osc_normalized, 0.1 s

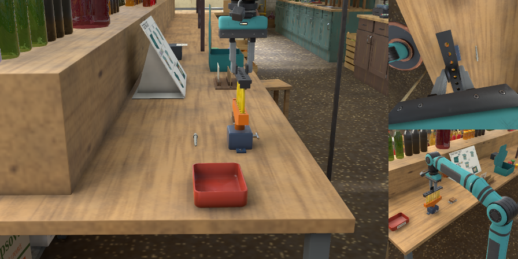R 658 49 1091, 0 0 -100, 98 19 0, 29. Camera 575 1139 1290, 17 -93 -31, -98 -18 -1

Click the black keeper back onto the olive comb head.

[0.001, 0.000, -0.023, 0.000, -0.001, -0.007, 0.65]
